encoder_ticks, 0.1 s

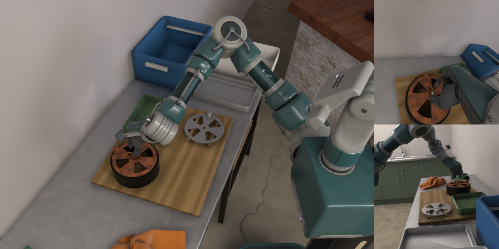R joints -50 142 46 111 75 -80 138, 570 -209 127, 24 8 -97, 40 -91 2, 12, tips 15 27 124, 15 65 125, 6 43 74, -10 40 66, -21 39 59. Torso joints 585. Camera 410 461 976, -1 -67 -74, -100 2 0
1485,3664,2566,3307,2901,1141,3621,12,15,27,124,15,65,125,6,43,74,-10,40,66,-21,39,59,585

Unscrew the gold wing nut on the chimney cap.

1479,3658,2560,3311,2889,1150,3621,12,15,28,124,14,66,125,6,43,74,-10,40,66,-21,39,59,585
